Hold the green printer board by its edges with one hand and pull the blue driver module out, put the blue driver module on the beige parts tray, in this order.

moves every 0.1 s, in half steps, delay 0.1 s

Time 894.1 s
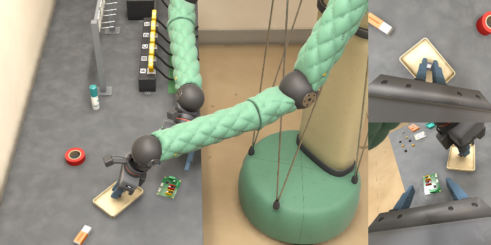C544 R485845560474558423405501533080e497797728 L442855543451587503508501600014e582801600

L503504501
hold
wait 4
R502498499
hold
hold
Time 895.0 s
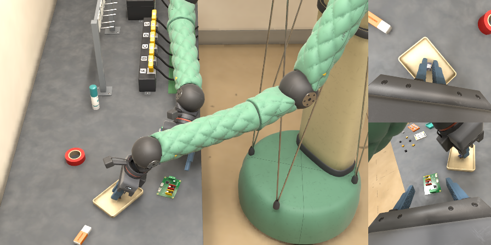C544 R485845560474558423405501532080e497797728 L442856543450587503508500600014e582801600

hold
L501498502500500500518
hold
hold
hold
L504488500
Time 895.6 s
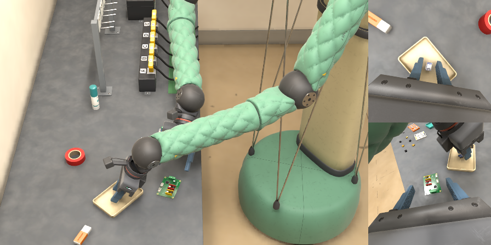C544 R485845560474558423405501532080e497797728 L442856543450587503507500600032e582801600

R503496501 L507476502
L513460499
L517444500500500500503
L523434498500500500509
L528432500
